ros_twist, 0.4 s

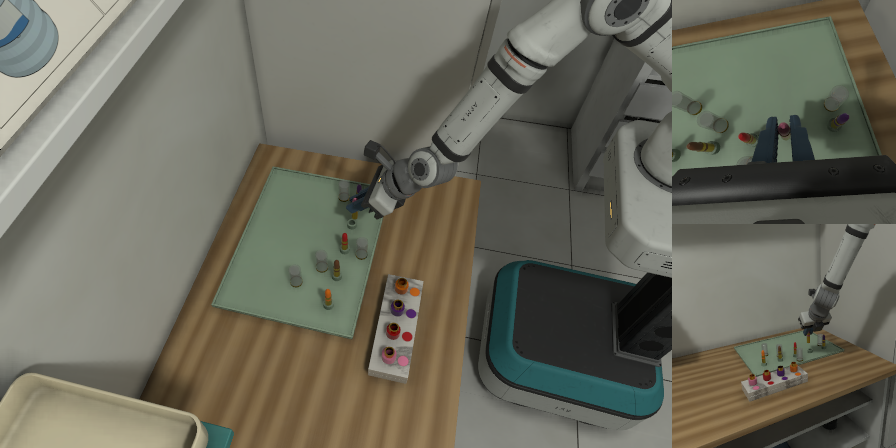R 678 210 864, 65 -5 -76, -7 -100 0, 13. Camera 513 875 1713, 18 -57 -80, -96 -28 -1

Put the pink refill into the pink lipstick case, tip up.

twist: {linear: {x: -0.123, y: 0.184, z: 0.037}, angular: {x: 0.00, y: 0.00, z: 0.23}}
gripper: {position: 0.000}
